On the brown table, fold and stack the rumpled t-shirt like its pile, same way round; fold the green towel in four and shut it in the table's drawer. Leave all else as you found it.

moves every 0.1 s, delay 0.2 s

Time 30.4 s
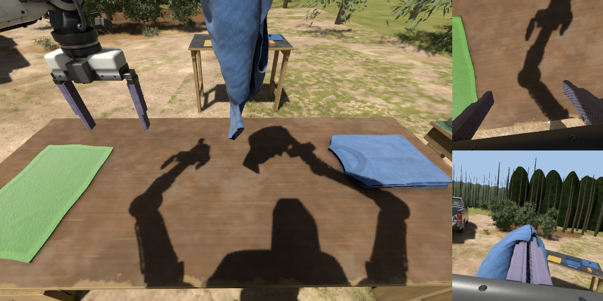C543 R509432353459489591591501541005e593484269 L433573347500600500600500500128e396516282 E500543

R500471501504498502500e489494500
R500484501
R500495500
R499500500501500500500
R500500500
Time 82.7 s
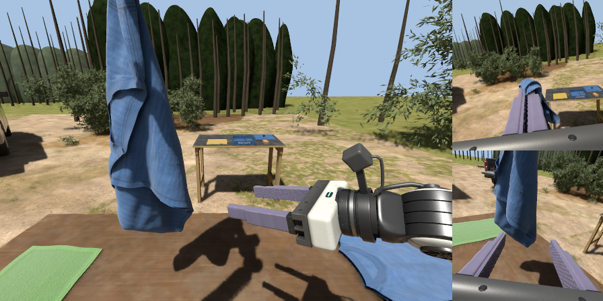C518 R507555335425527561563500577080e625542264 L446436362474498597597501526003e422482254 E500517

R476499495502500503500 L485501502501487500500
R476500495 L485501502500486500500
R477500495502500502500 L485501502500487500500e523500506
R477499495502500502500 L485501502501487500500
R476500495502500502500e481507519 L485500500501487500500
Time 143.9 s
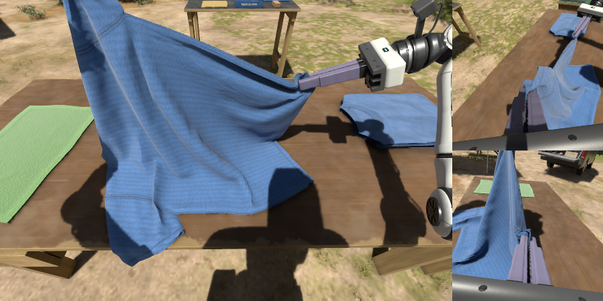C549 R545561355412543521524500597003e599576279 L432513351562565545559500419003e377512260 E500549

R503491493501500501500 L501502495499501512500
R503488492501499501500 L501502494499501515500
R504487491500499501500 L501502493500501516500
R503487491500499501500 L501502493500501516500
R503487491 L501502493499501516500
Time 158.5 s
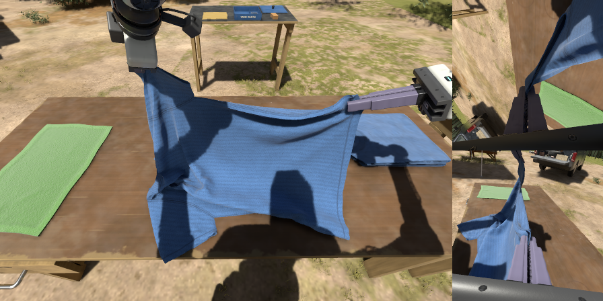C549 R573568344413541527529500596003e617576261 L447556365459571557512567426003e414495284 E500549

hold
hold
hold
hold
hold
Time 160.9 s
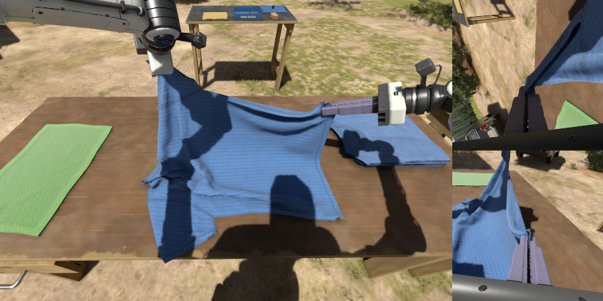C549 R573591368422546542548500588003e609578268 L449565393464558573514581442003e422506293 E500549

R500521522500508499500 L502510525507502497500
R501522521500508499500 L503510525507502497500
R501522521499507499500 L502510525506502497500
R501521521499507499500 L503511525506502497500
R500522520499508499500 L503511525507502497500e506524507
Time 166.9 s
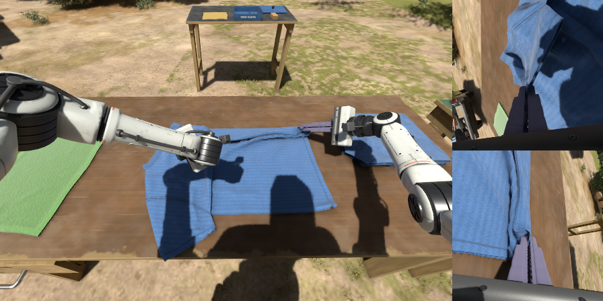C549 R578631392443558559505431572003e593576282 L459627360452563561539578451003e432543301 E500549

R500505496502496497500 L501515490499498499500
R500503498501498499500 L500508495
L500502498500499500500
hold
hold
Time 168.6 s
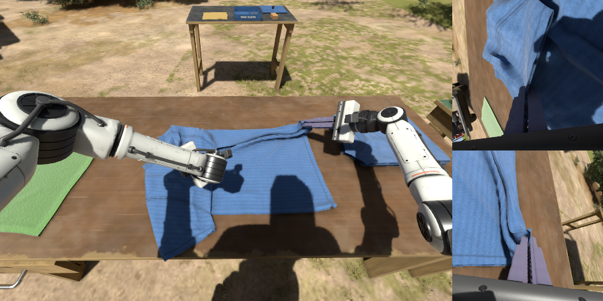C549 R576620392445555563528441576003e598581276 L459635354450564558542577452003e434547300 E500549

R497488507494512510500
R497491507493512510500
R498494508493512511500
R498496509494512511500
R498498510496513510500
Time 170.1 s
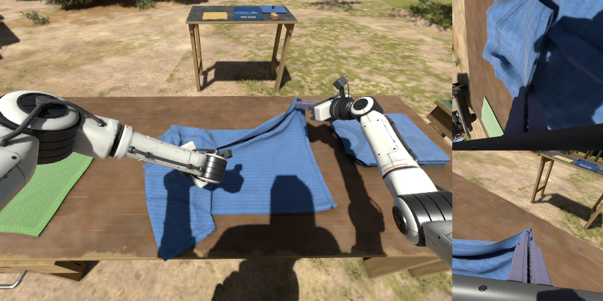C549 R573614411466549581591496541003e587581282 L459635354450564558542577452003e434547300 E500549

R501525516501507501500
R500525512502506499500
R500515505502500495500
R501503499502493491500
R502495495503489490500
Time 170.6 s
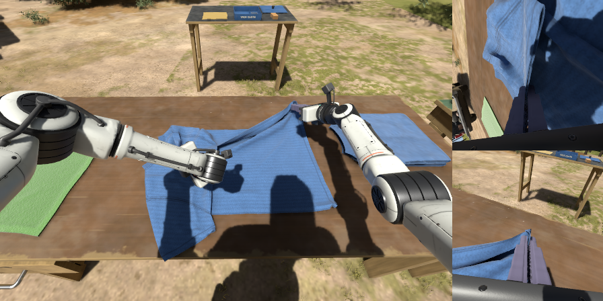C549 R573625418476547585596496529003e578575289 L459635354450564558542577452003e434547300 E500549

R502494491503488489500
R502492489503488488500
R502491487503488489500
R502493486503487489500
R502495486503487489500
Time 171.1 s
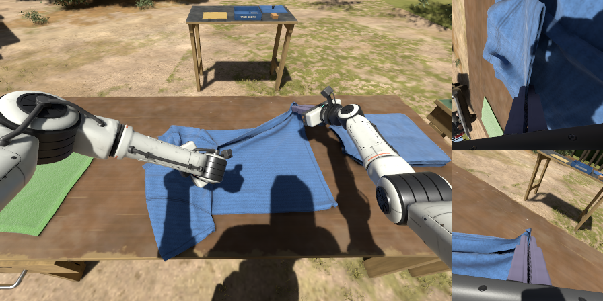C549 R574622414468548582586477546003e584578285 L459635354450564558542577452003e434547300 E500549

R502497487503487490500
R501500487503487490500
R502501487504487490500
R502501486504486491500
R502501486504486491500
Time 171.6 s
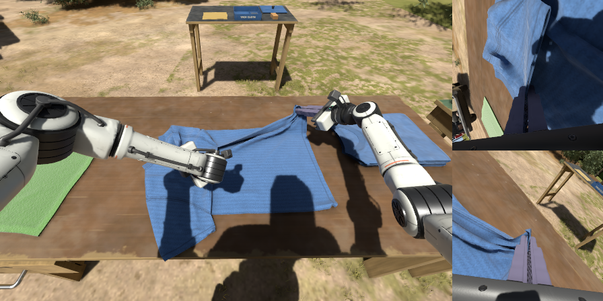C549 R575620407459551576565458563003e590580282 L459635354450564558542577452003e434547300 E500549

R502503485503486491500
R502504485503486491500
R503503485504486491500
R503504485504486491500
R502506485504487491500
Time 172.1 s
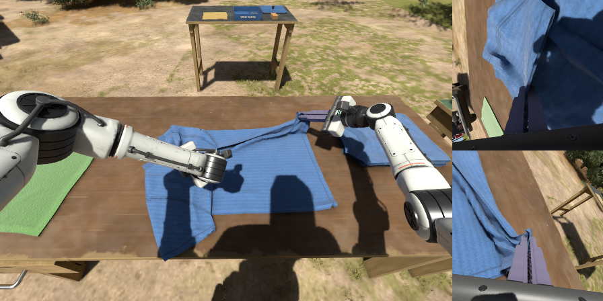C549 R576622399449554567538444574003e594578280 L459635354450564558542577452003e434547300 E500549

R502509485505487491500
R502514485505486491500
R502518485505486492500
R502519486506487492500
R501517489505489493500
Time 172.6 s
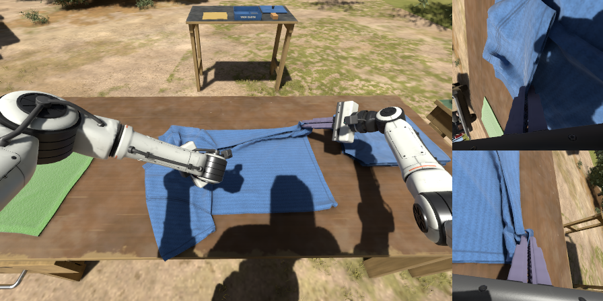C549 R577627391442557558508433574003e595578280 L459635354450564558542577452003e434547300 E500549

R501513492503492495500
R500507496502496497500
hold
hold
R501500500
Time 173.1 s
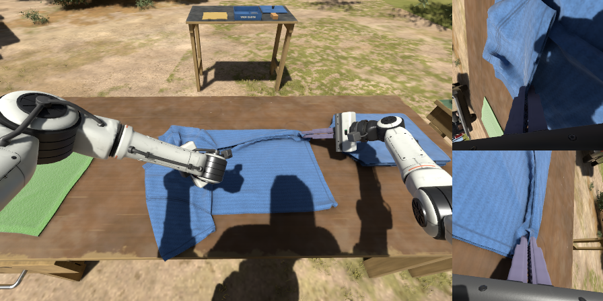C549 R578634386439559553491428569003e595577281 L459635354450564558542577452003e434547300 E500549

hold
hold
R501500500
hold
hold
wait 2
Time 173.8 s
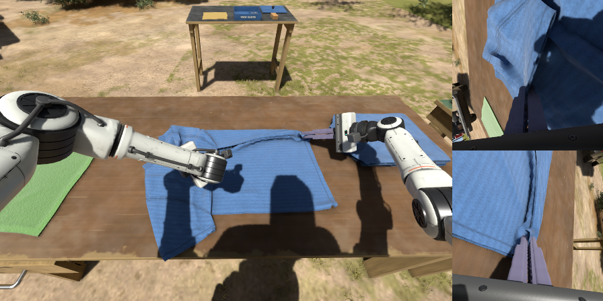C549 R578634386439559553491428569003e595577281 L459635354450564558542577452003e434547300 E500549

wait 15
Re502503499 L500499500e498499501
R500499501e504509498 Le497501501
Re505513496 Le496503501
Re506516496 Le496504501
Re506517495 Le496504501
Re506518496 Le495505500
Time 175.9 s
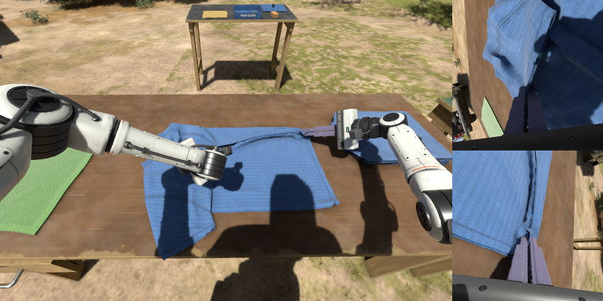C549 R578629386439559553491428569003e597577279 L459630354450564558542577452003e432544301 E500549

Re506518497 Le495506500
Re506518497 Le494507500
Re506517498 Le495507500
Re505517499 Le495507499
Re505517499 Le495507499
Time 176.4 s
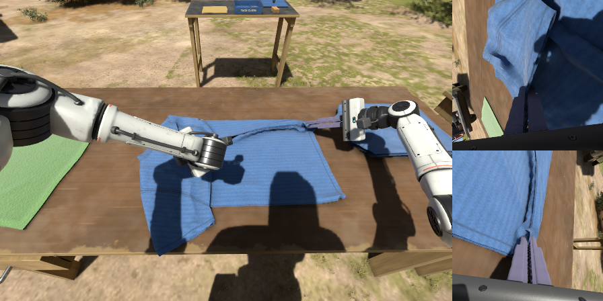C549 R578617386439559553491428569003e600576277 L459618354450564558542577452003e430536301 E500549

Re505516500 Le495507499
Re504515500 Le496507499
R500500500e503513501 Le496507499
Re503510501 Le497506499
Re502507501 L500501500e498504499
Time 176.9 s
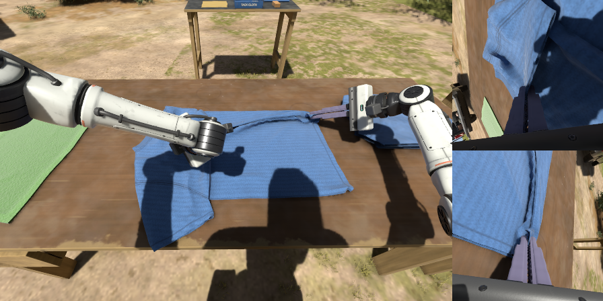C549 R578607386439559553492428569003e603574277 L459608354450564558542577452003e428530300 E500549

Re501506500 Le498503499
R500501500 L500501500
hold
hold
hold
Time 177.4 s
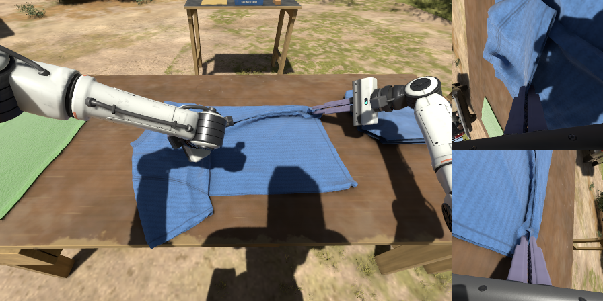C549 R578604386439559553491428569003e603574277 L459605354450564558542577452003e427528300 E500549

R500500500 L500500501
R500497500499502501500 L500494503500501500500
R500493501497505503500 L500486506500502500500
R500489503496507506500 L499479509501503500500
R499486505495509508500 L498474513502503501500
R499485505495510508500 L498472515502504501500
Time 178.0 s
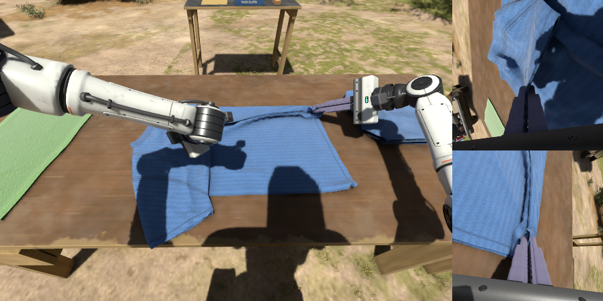C549 R578601387440557556502432573003e604574277 L459598357452563561540577451003e425525299 E500549

R499485506495511508500 L498472517502504501500
R500487507494511509500 L498473518502504501500
R499488507494511509500 L498474519502504502500e497485495
R499489508494512509500 L498474521502505502500
R500490508494512509500 L497475522502505501500
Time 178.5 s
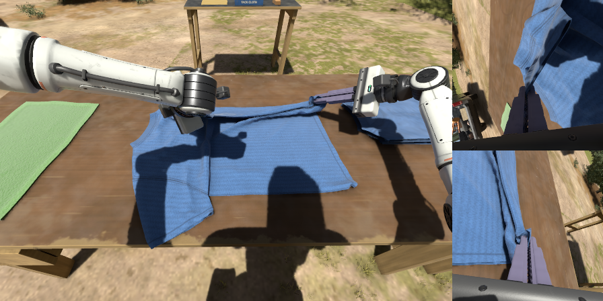C549 R578593390443555561526441577003e604574277 L458584366455560566535580451003e422517297 E500549

R500492509494512510500 L496478523502505501500
R500494510494512510500 L497480524502505502500
R500496511495512508500 L497481525502506503500
R500496511496512508500 L496481526503507503500
R500497511496511508500 L495482527503507503500e497494497
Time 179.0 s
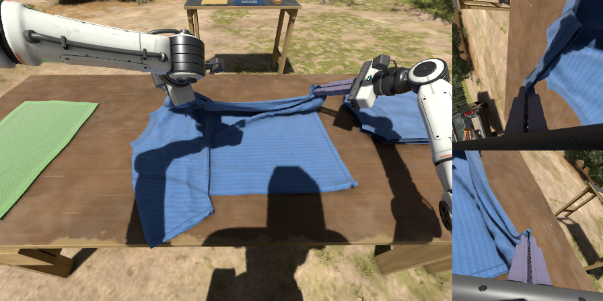C549 R578589396449552568554458573003e602574278 L456571380460556572525583450003e420513295 E500549

R500498512496511508500 L494483528502507503500
R501498513496511507500 L495485529502507503500
R500498514497511507500 L494486529503506503500
R500498515497511507500 L495488529503506503500
R501499515496511508500 L495490530503507503500
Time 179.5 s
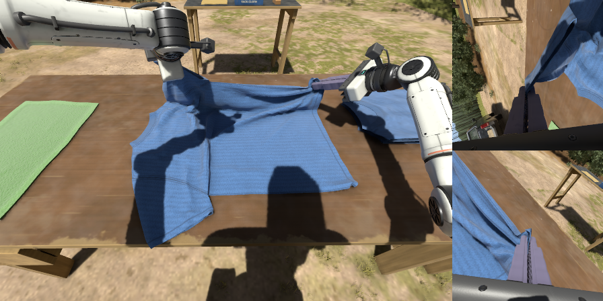C549 R578587403456550574572471563003e599574281 L453563395466551579516586451003e420512294 E500549

R501499516496511508500 L495494531503507502500e503505503
R501500517497512508500 L496497532504506501500e505508504
R501503518499512507500 L497500532506505498500e505512505
R501505519500511506500 L498504532508504495500e504516505
R500508520500510506500 L497508531509504495500e505519506
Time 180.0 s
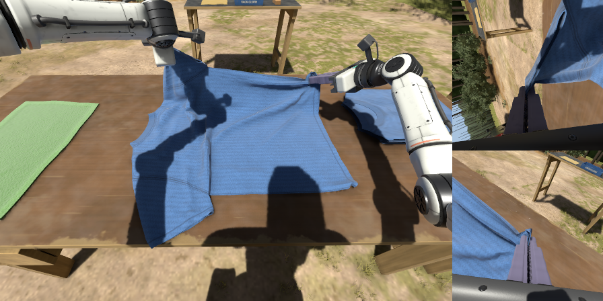C549 R578588413466549580588487545003e593572285 L450560414475544586509590457003e422517297 E500549

R501510521501510506500 L498511530508504495500
R501511521501510506500 L498513529508503495500
R501512520500510506500 L498514527508503495500
R501510516500508505500 L499513521506502496500
R501507511500505503500 L499510514504501497500
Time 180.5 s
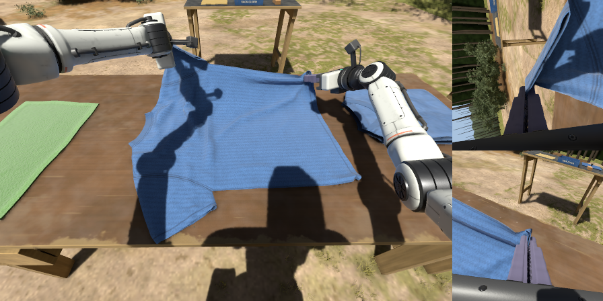C549 R578593423474545586595497530003e584568291 L449566428483534592515594468003e427529300 E500549

R501503505500503501500 L501505507
R500501502 L500501502501500499500
hold
R500500500
hold
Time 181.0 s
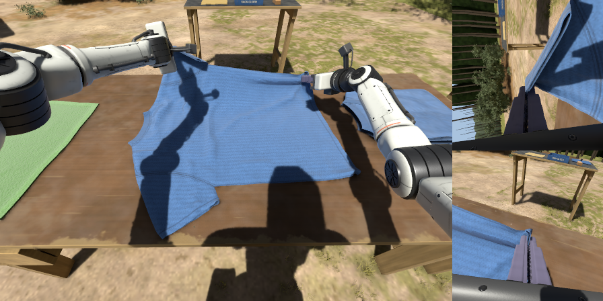C549 R578595426477544587597500525003e582565293 L449569432485532594517594471003e431533301 E500549

hold
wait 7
R501498497500498499500 L502497494499500501500
R502496493501495497500 L504494487498499503500
R502494489501492494500 L505490479497498505500
R503494486501490492500 L506489474495498507500e488477495
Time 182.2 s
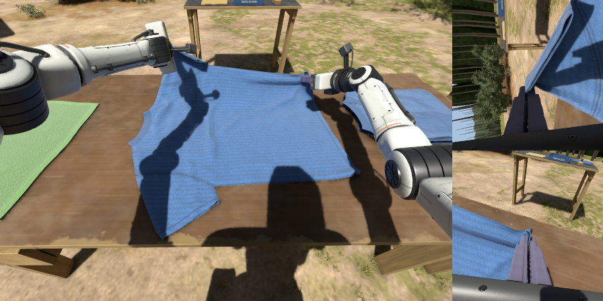C549 R578595425476544586596498528003e583566292 L450568430485532593516594470003e428531300 E500549

R503493485502489492500 L507490471494498508500e492475495
R503495485502488492500 L507493469494497508500
R503497486502488492500 L506496468494497507500
R502499486502488491500 L506499468494496505500
R502500486503488490500 L506502468494495502500
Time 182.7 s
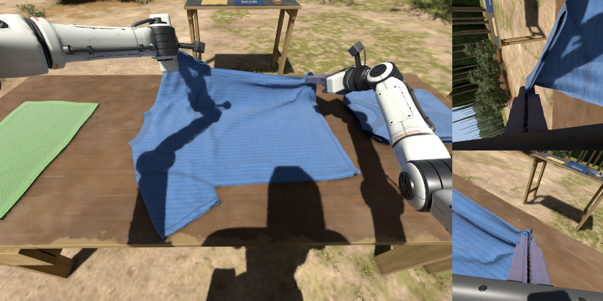C549 R580592417464546581586482548003e590569288 L454563413476539589504592461003e423519297 E500549

R502501487504488490500 L506505467495494499500e500488497
R502502487504488490500 L505507468495493497500
R502503487503488489500 L505509468495492497500
R502504488503488489500 L504511468495492497500
R502504489504488489500 L504511469495493497500
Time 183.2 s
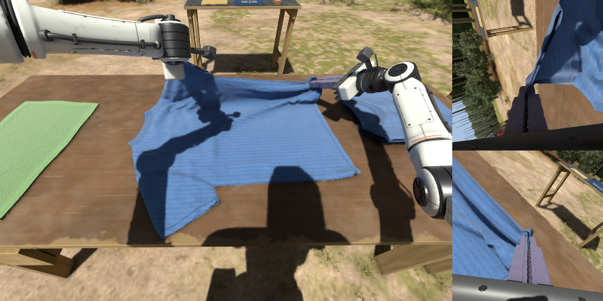C549 R581592409456549575568463564003e594569286 L457566395467547581511588453003e422514296 E500549

R502504489505488489500 L504512470496493497500
R501505489505488490500 L503515470497493497500
R501506490505488491500 L503518472497493496500e503501501
R501507491505489491500 L502521474497493496500
R501508492505489491500 L502523476498493497500
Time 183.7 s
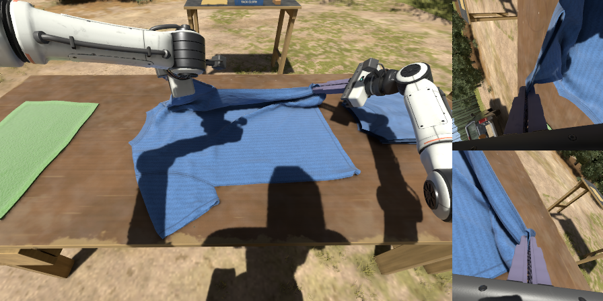C549 R582595404450552569545447572003e597569285 L459572380460554574521584450003e422514296 E500549

R501509493505489491500 L501525477498493497500
R500508493505489491500 L501526479498493496500
R500508493505489491500 L501527480498493496500
R500508494504490492500 L502529482497493498500
R500507495504491493500 L501530484497493498500
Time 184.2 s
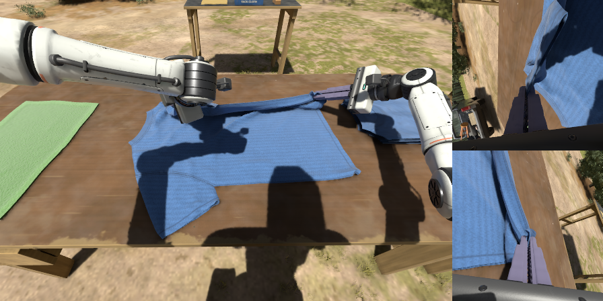C549 R582599399445554563520434573003e598567285 L459585367455559567534580451003e424520298 E500549

R500508496504491493500 L500530487498493498500e509514504
R500507496504492494500 L500530489498494498500
R500505497503494495500 L501525492498495499500
R500505498501495496500 L500518495499497499500
L500509497
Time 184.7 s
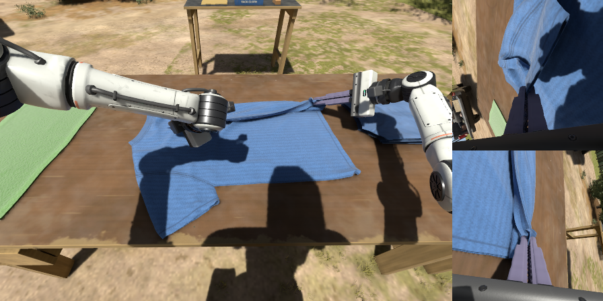C549 R582603397442557558498427569003e597565286 L460603359449564557543577453003e429529300 E500549

hold
hold
hold
R501500500501500500500
L500500500500499500500
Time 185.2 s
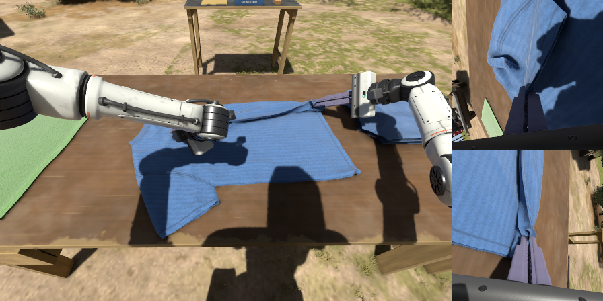C549 R582604397441558557495427569003e597563288 L460605358448564557543577453003e429531300 E500549

hold
hold
hold
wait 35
R500500492
R500500484
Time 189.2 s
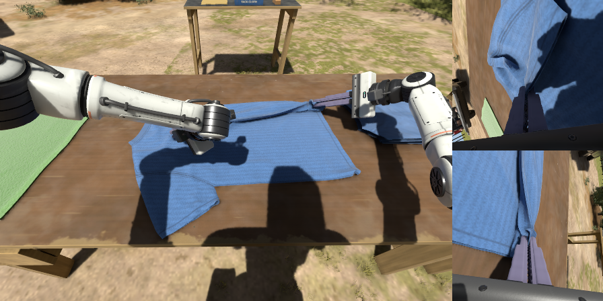C549 R582604397441557557495427568003e597564287 L460605358448564556544577453003e430531300 E500549

R500501487
hold
hold
hold
hold
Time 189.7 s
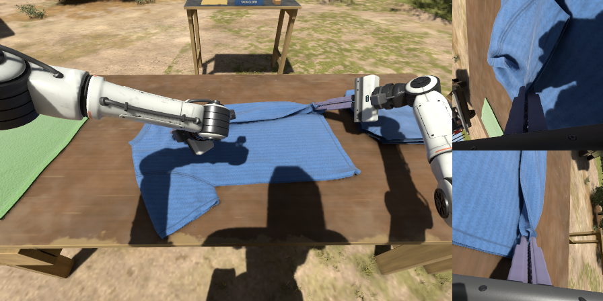C549 R582604392441557557495427568003e600570282 L460605358448564556544577453003e430531300 E500549

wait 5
R500500499500500500517 L500500500500500500517
hold
R500500500
hold
hold
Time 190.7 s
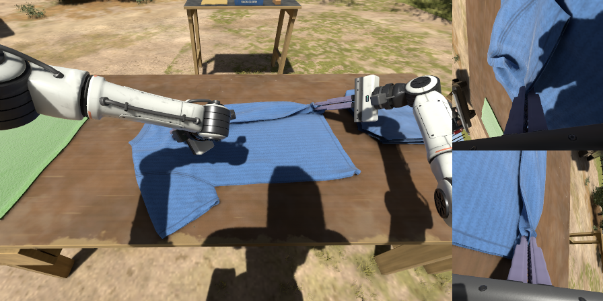C549 R582604392441557557495427568005e600571282 L460605358448564556544577453003e430531300 E500549

hold
hold
hold
R503497497 L503497497
R508494493 L506494493
